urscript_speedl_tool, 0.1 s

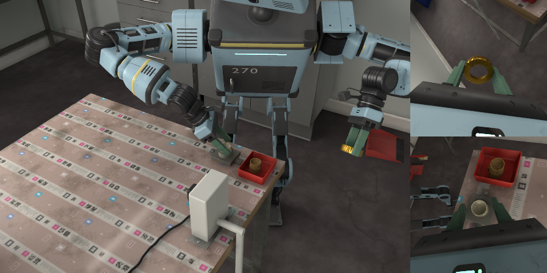R 41 773 952, 61 79 -6, -9 0 -100, 56. L 388 712 838, -36 79 -50, 1 54 84, 57. Base. Camera 1575, -2 61 79, 100 3 0

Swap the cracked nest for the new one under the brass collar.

speedl(in_tool([0.049, 0.000, -0.063, 0.00, 0.00, 0.00]), a=5) # right
rq_move(125) # right
speedl(in_tool([0.000, 0.000, 0.000, 0.00, 0.00, 0.00]), a=5) # left
rq_move(150) # left
set_base([0.000, 0.000, 0.00])
